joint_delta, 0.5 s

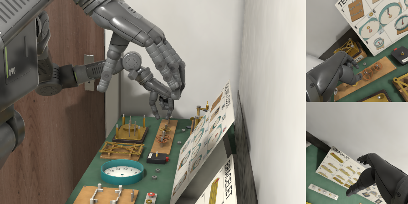R joints 77 69 -37 109 -104 99 -149, 430 -371 434, 0 0 -100, 100 0 0, 96, tips 15 -12 123, 21 106 124, 4 106 125, -13 107 122, -28 104 102. L joints -14 45 27 104 54 -66 -9, 378 501 101, 5 0 -100, -100 0 -5, 8, tips 15 -30 124, 15 -62 125, 6 -44 75, -10 -40 66, -22 -39 60. Torso joints 387. Base. Camera 540 -1077 621, -12 95 -28, 99 13 2

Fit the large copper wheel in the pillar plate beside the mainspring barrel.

Rt500500500 L511484472474484530488501t500501500i500500500m500500500r500500500l500500500 B500500500
